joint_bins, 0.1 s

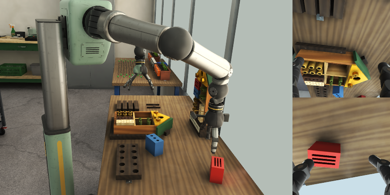R joints 78 73 -102 92 -66 -4 47, 453 -491 140, 1 1 -100, 47 88 1, 97, tips 0 -58 145, 23 102 130, 0 56 147, -23 103 129. L joints 89 52 -112 115 -57 3 -47, 427 181 182, -9 -29 -95, 96 -29 0, 126, tips 0 76 145, 23 -102 130, 0 -74 147, -23 -102 129. Torso joints 902. Base. Camera -209 -1212 659, 41 85 -33, 90 -43 4

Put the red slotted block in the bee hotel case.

125 128 129 116 130 132 127 198 128 128 128 128 128 128 128 128 128 128 128 128 128 128 128 128 128 128 128 255 128 128 128 128 128 128 128 128 128 128 128 128 128 128 128 128
